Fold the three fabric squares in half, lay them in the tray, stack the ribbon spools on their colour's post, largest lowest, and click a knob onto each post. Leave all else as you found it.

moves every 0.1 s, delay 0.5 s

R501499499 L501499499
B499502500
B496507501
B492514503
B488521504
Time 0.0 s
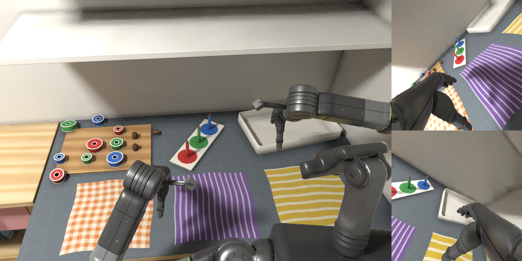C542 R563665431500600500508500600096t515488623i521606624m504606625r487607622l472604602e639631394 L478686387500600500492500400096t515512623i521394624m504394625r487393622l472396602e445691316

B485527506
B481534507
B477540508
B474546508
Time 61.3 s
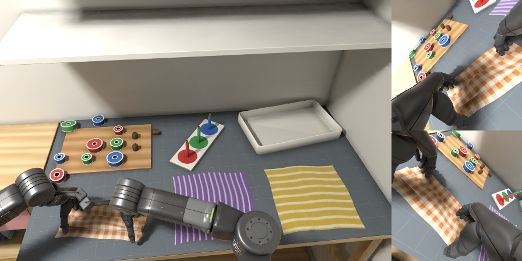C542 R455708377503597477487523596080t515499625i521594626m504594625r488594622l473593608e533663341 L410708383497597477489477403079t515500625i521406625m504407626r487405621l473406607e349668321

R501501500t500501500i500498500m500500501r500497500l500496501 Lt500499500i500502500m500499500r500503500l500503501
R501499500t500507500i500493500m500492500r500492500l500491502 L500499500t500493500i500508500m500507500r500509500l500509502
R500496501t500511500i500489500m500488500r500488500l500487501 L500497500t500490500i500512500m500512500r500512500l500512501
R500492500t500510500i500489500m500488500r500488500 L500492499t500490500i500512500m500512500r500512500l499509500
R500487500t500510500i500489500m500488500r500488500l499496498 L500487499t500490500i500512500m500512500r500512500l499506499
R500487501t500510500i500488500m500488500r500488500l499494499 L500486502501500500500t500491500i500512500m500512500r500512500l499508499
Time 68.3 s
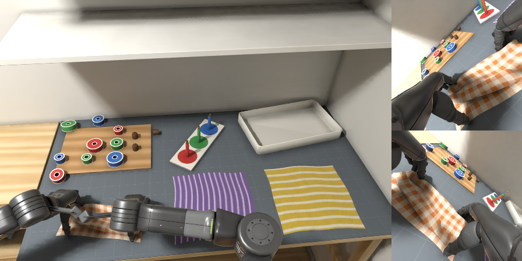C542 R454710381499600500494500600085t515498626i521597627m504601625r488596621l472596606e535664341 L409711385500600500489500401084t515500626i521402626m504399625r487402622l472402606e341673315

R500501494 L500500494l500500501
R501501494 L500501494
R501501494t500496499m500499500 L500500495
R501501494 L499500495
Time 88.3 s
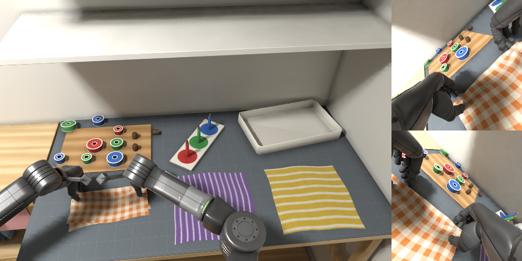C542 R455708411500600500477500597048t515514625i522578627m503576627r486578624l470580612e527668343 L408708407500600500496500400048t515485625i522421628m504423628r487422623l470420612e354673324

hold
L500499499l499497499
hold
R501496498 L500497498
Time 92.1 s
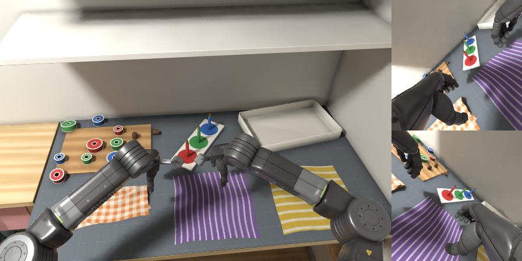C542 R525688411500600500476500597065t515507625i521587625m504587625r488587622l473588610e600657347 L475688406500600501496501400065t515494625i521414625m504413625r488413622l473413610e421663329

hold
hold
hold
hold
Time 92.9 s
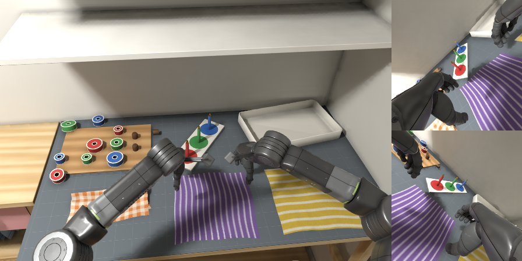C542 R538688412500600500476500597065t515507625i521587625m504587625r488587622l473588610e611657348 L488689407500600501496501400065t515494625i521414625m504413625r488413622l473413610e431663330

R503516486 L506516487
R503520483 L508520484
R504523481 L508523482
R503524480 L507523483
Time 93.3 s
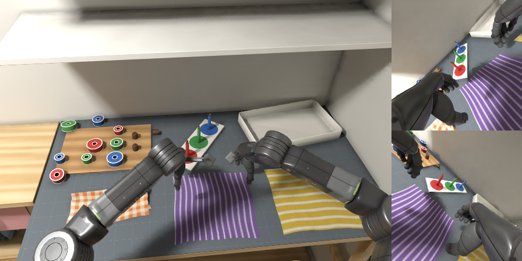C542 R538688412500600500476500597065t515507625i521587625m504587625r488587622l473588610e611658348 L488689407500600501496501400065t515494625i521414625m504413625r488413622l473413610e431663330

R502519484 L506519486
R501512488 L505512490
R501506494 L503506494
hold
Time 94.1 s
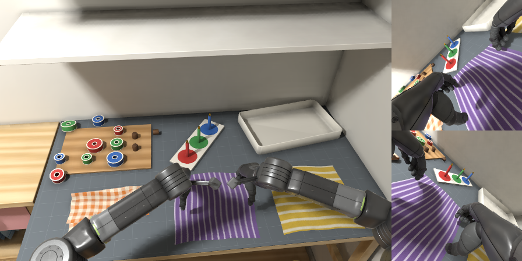C542 R539702402500600500476500597065t515507625i521587625m504587625r488587622l473588610e618664347 L492702398500600501496501400065t515494625i521414625m504413625r488413622l473413610e427670328

R501513499 L500513499
R501517500 L500516500
R500515499 L500515499e499505500
R500510499 L500510499
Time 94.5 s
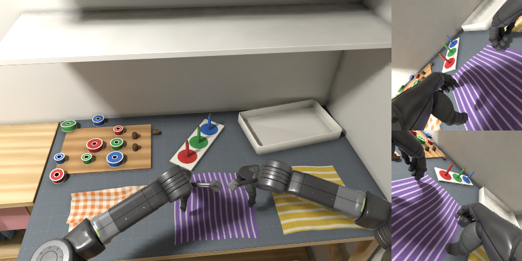C542 R539702402500600500476500597065t515507625i521587625m504587625r488587622l473588610e618664347 L492702398500600501496501400065t515494625i521414625m504413625r488413622l473413610e427670328

R500504499 L500504499
hold
hold
hold
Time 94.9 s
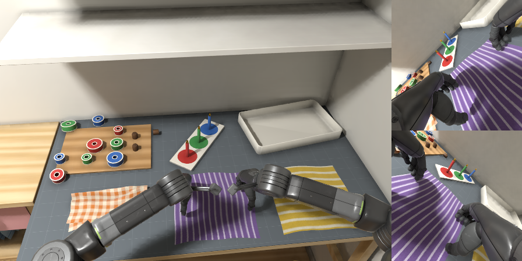C542 R540708402500600500476500597065t515507625i521587625m504587625r488587622l473588610e619667347 L492708398500600499496499400065t515494625i521414625m504413625r488413622l473413610e427673328

L500499499
R500500499 L500500499
R500502499 L500501499
R500503499 L500502499
R500503499 L500503499
R500504498 L500503499
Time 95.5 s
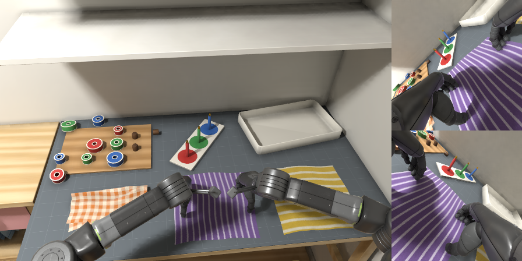C542 R540710402500600500476500597065t515507625i521587625m504587625r488587622l473588610e619667347 L492710398500600500496500400065t515494625i521414625m504413625r488413622l473413610e426673328

L500504499
hold
Rt501500500m501500501
Lt501499499
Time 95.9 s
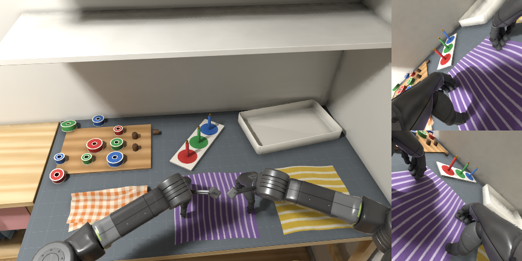C542 R540710402500600500476500597065t515506625i521587625m504587625r488587622l473588610e619668347 L492710398500600500496500400065t515494625i521414625m504413625r488413622l473413610e426673328

hold
R500504499
Rt500505500i500494500m500495500r500495500l499498500 Lt500494500i500506500m500505500r500505500l499501499
R500503499l499498500 Lt500493500l499501499
Ri500495500m500495500r500495500l499499499 Lr500505500
Ri500495500r500495500l500502498 Lt500494500i500505500m500505500r500505500
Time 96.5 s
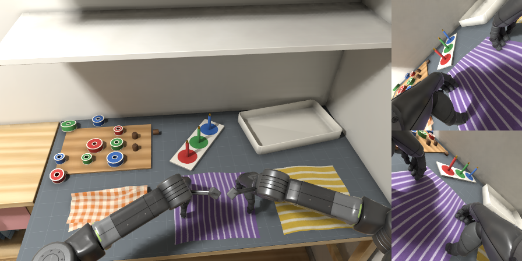C542 R540710402500600501476499597065t515507624i521587625m504587625r488587622l473588610e619668347 L492711398500600500496500400065t515494624i521414625m504413625r488413622l473413610e426673328

Ri500495500r500495500l499503498 Li500505500r500505500
Rt500501500i500495500m501500500r500495500l499505498 Lt500494500r500505500
R501502498i500495500r500495500l499508498 L500503498i499505500m500505500r500505500l499492498
Ri500495500r500495500 Lr500505500
Rr500494500 Lt501495500i500505500r500506500
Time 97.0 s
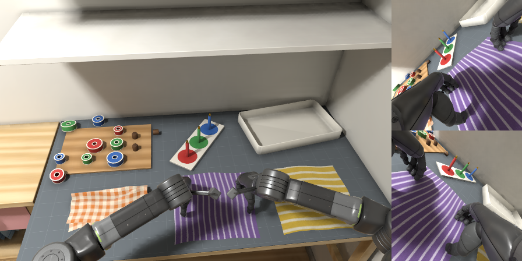C542 R540710402500600500476500597062t515507624i521581625m504586625r488582622l473582611e619668347 L492711398500600501496501400060t515490624i521416625m504415625r488418622l473417611e426673328

R500503498t500502500i500499500r500501500 Lt501495500i500501500m500505500r500506500
Rt500508500i500496499m500498500r500504500 L500502497r500506500
Rt501513500i499493499m500497500 Lm500505500r500506500
Rt501517499i499491499m500496500 L500503498t500496500r500506500
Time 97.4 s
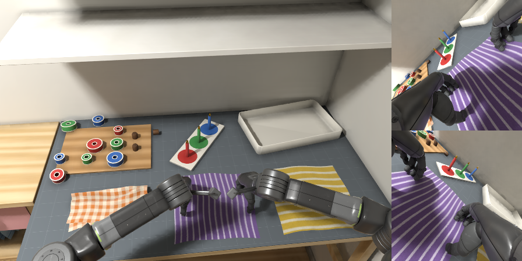C542 R540710402500600500476499597060t515507624i521579626m504586625r488575622l473587610e619668347 L492711398500600501496501400055t514487624i521417625m504417625r488425622l472413610e426673328

Rt501516499m500495500 Lt500496500m500505500r500506500
Rt501515498i500495499m500493499r500497500 Lm501500500r500506500
Rt501512498i500495499m500492499r500495500 Lt500496500r500506500
Rt501511499i500495500m500492500r500495500 Lr500506500
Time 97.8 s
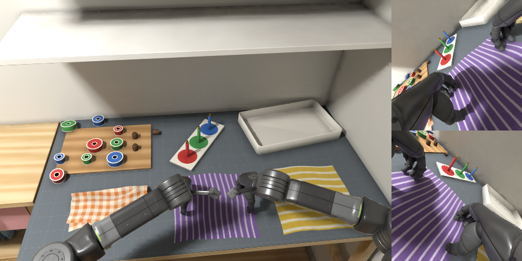C542 R540710402500600500476499597059t515508624i521578625m504586625r488575622l472590609e619668347 L492710398500600501496501400051t515484624i521417625m504419625r488433622l472410609e426673328

Rt501510499i500495500m500494500r500496500 L500504499t500496500r500506499
Rt501509499i500496500m500494500r500496500 Lt500496500r500506499
Rt501508499i500495500m500493500r500495500 Lr500506500
R501503499t500506499r500496500 L500503499t500495500
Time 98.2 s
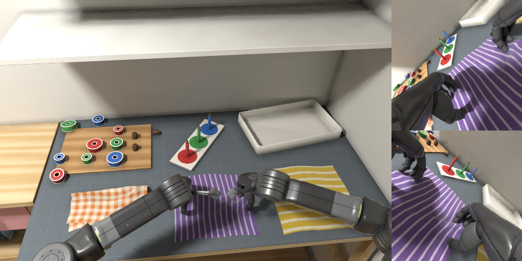C542 R540710401500600500476500597040t515520624i520569624m504581624r488575622l472590609e619668347 L492710398500600501496501400049t515482624i521418625m504419625r488440622l472410609e426673328

Rt500505499i500496500m500493500r500496500 Lr500504500l501500500
R501504498t500504499i500496499m500492499r500496500
Rt500503499i500496499m500491499 Lt500496499i500502500m500501500r499486501
Rt500503499r500497500 Lt500490498i500505500m500502500r500471500
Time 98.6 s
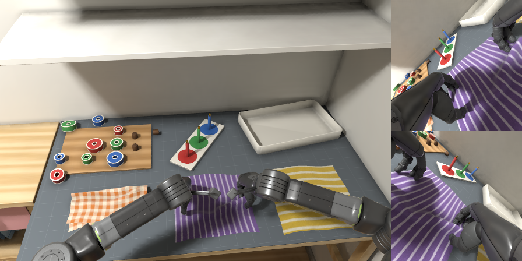C542 R540711402500600500476499597025t516530623i520563624m505577625r488569622l472590609e619668347 L492710398500600500496500400049t515482624i521417625m504419625r488448621l472410609e426673328

Lt501485497i499508499m500504499
Ri500499500 Lt501487498i499508500m500504500r501486499
Ri500499500m500492499 Lt501491499i499509500m500504500r500497500l500501500
Rr500499500 Lt500494499i500509499m500504500r500502500
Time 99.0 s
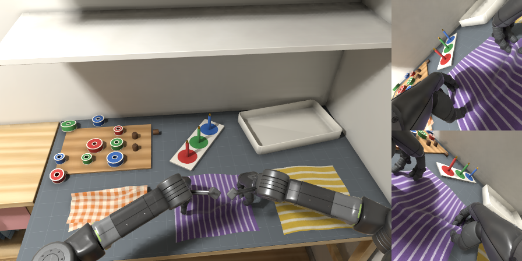C542 R539711402500600501476499597015t516536622i520558624m505575625r488563622l472590609e619668347 L492710398500600500496500400048t515482625i521417625m504419625r488452622l472409609e426673328

Rt500501500 Lt500496499i500510499m500505500r500503500l500501500
Ri500499499 Lt500496499i500509499r500503500l500502500
Rr500499500 L500503498m500504499
Rt500501500i500499500m500493499 Lt500497499i500505499m500505499r500502500
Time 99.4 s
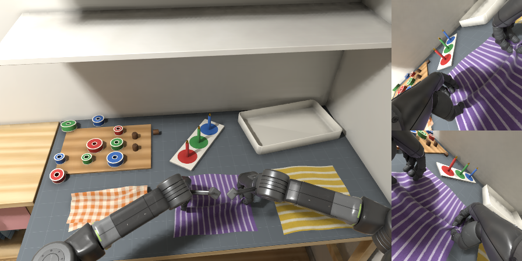C542 R539711402499600501476499597012t516538621i520556623m505573625r488561622l472590609e619668347 L492710398500600501496501400032t516467622i521420625m504422625r488424622l473410609e426673328

L500504498i500504500m500505500r500502500l500501500
Lt499498500r500502500l500502500
Rt500501500i500498500r500499500 Lm500502500r500502500
Lt500498500i500505499m500503499r500502500l500501500
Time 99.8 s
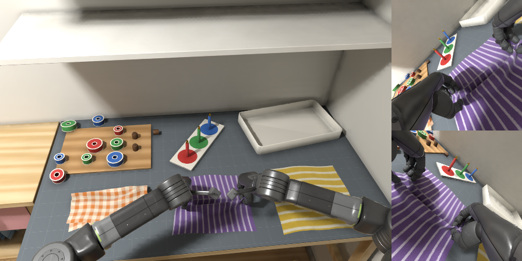C542 R540711402500600501476499597010t516538621i520555623m505571625r488560622l472590609e619668347 L492711398500600501496501400021t517462621i521428625m504424625r488428622l473412609e426673328

Rt500502500 Lt500498500i500506499r500502500l500501500
Rm499494500r500499500 Lm500502500r500502500
R501504498i500498499 Ll500501500
Rt500503499r499499500 Lt500499500i500506499m500502500r500501500l500501500
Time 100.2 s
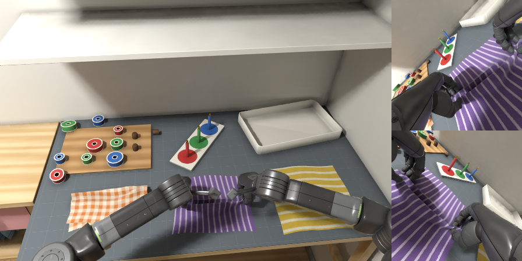C542 R540711402500600501476499597008t516539621i520554623m505569624r488559622l472590609e619668347 L492711398500600501496501400014t516459621i521429625m504430625r488431622l473415609e426674328

Ri500497499m500494499r499499500 Lt500498500r500501500l500501500
R502504497 Li499507499r500501500l500501500
Lm500501500r500502500l500501500
Rm500494499 Li500508499l500501500
Lt500499499i500508499m500501500l500501500
Lm500501500r500501500l500501500
Ll500501500
Ll500501500
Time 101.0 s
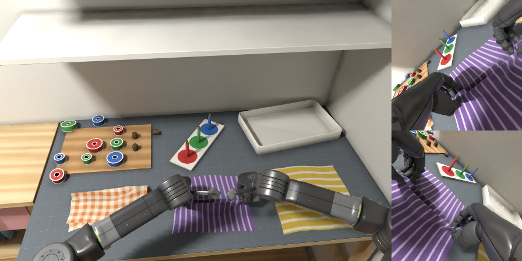C542 R539711402499600501476499597007t517539621i521554624m504568625r487558622l472590609e619668347 L492711398500600501496501400009t516456621i521430625m504434624r488435622l472418609e426674328

Ll500501500
Ll500501500
Ll500501500
Ll500501500
Ll500502500
hold
R502503498 L501503497
Ll500502500
R502502498 L500502497
R501501498r500499500 L500501497
Ll500501500
Rt500503499 Lm500501500l500501500
R501500498m500497500 L500500498t500499500l500501500
Li500503499r500501500l500502500
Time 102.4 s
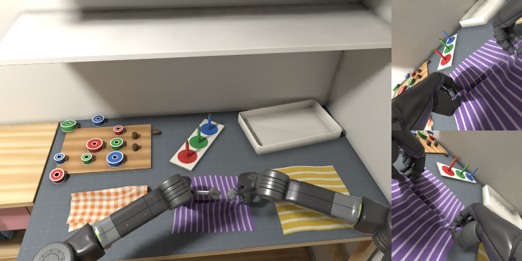C542 R539711402500600501476499597006t517539622i521554624m504567625r487558622l472590609e619668347 L492710398500600501496501400006t516455620i521432625m504435624r488436622l472423609e426673328

Rt500504499i500496499 Li500503499
Rm500497499r500499500 Lm500501500
Li500502500l501501500
Lt500499500
Rt500505499i500495499m500498500r500499500 Lr500501500l500501500
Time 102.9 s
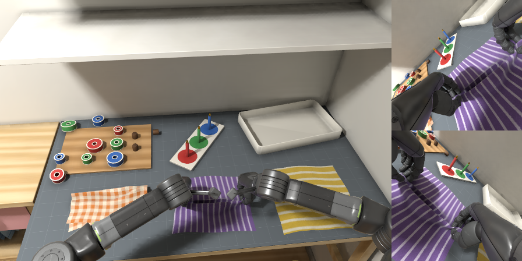C542 R540711402500600500476500597005t517539622i521554624m504564624r487557622l472590609e619668347 L492711398500600500496500400003t517454620i521436624m504435624r488436622l472424609e426673328

Li500502499m500501500
Rr500498499 Lt500498500i500503499r500501500l500501500
Rt500506498i499494498m500499500
Rm500499500r500498500 Ll500501500
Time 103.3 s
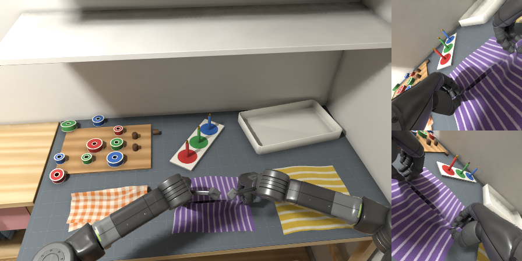C542 R540711402500600500476500597003t516539622i521554624m504561624r487556622l472590609e619668347 L492711398500600500496500400001t517454620i521438624m504436624r488438622l472426609e426673328

Rt500507498m500499500 Lm500501500r500501500
hold
R500498500i500493498m500499500 L501497499l500501500
R500494500r500499500 L501493499i499503500
R500489499m500499500 L501488499m500501500
R500485498t500508497m500499500r500499500 L500485499t500498499r500501500l500501500
R499484497i499493497 L501484498t500497499i500503499m500501500
R499484497m500499500r500499500 L501485496
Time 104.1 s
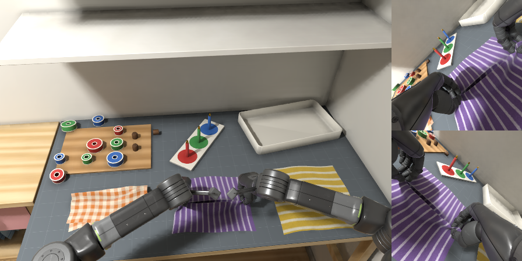C542 R540710401500600500476500597002t516539623i521553625m504559624r487553622l472590609e619668347 L492711398500600500496500400000t517453620i521438624m504437624r488439621l472428609e426673328

R499485496 L501485495r500501500l500501500
R500485496 L501485495m500501500
R500485495 L501485494
R500485494 L502486493l501501500
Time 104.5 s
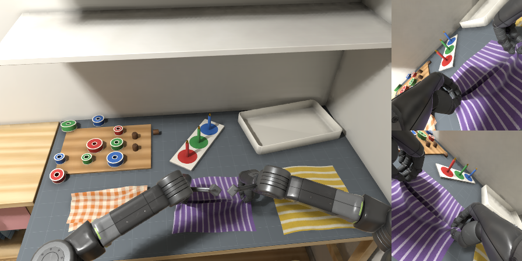C542 R540706401500600500476500597002t516539623i521553625m504558624r488552622l472590609e619666347 L492706398500600500496500400000t516453620i520439624m505438624r488440621l472429609e427671328

R500486493 L501486493t500497499
R501486494 L501486493
R501485494 L501485493
R501485494 L501485493e500491498
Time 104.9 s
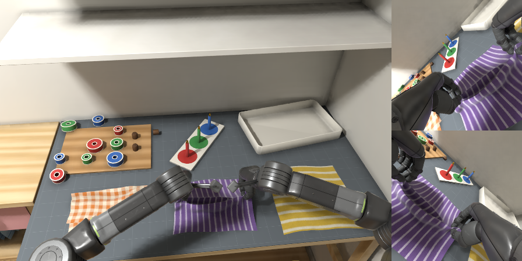C542 R539701400500600500476500597002t516539623i521553625m504558624r488552622l472590609e619663346 L493701396500600500496500400000t516453621i521439624m505439624r488441621l472430609e427669328

R501486493 L501486493i500504499
R501486493 L501486492t500497499
R501486493 L501487492
R500486493 L501486492m500501500
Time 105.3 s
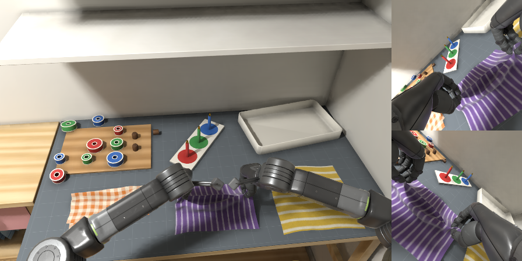C542 R539696398500600500476500597002t516539623i521553625m504558624r488552622l472590609e619661346 L493696394500600500496500400000t516452621i521439624m505439624r488441621l473430609e427667328

R501486492 L501486492r500501500
R501487491 L501486491t500496499
R501486491 L501486491
R500487491 L501487491
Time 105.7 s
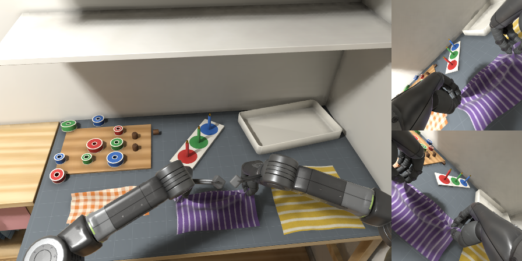C542 R540691396500600500476500597002t516539623i521553625m504558624r488552622l472590609e619658345 L493691391500600500496500400000t516453621i521439624m505439624r488441621l473430609e427663327

R501487491 L501487492i500505499m500501500
R501487491 L501487491t500496498r500501500
R501487491 L501486491m500502499
R501487490 L501487490t500495498
